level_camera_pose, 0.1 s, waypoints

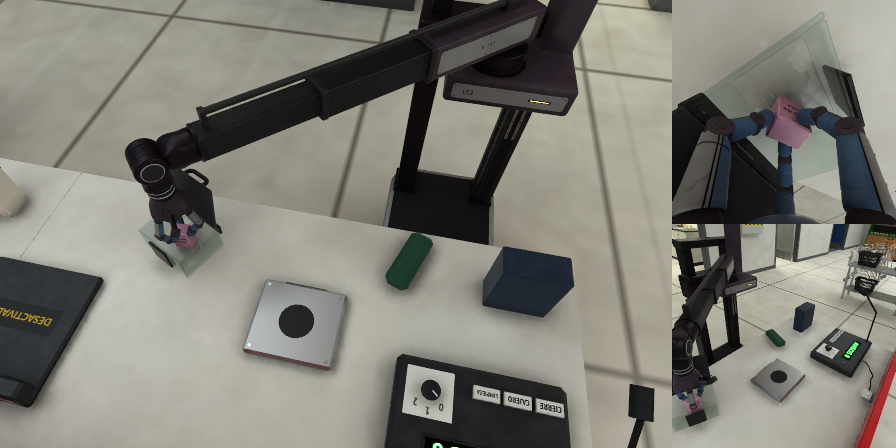R -371 893 598, 0 100 0, -99 0 13, 32, tips 0 -21 146, 21 13 146, -22 14 146. Camera 952, 0 82 57, 100 0 0
R407723399500600500401500513032t500500500i500500500m500500500

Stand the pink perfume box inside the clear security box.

R407723399500600500401500513037t500497500i502501501m499501500
